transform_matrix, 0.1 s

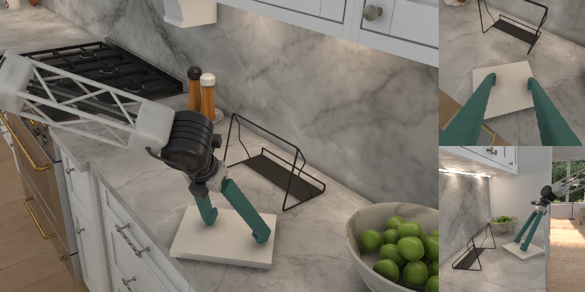R 690 -163 46, 48 24 -85, 44 -90 0, 125. Camera 100 -921 797, 51 72 -48, 82 -57 1
matrix: 0.759 0.440 0.480 0.690 0.371 -0.898 0.236 -0.163 0.535 -0.001 -0.845 0.046; gripper: 0.125

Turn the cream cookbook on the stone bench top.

matrix: 0.712 0.538 0.450 0.681 0.455 -0.843 0.288 -0.161 0.535 -0.001 -0.845 0.040; gripper: 0.124
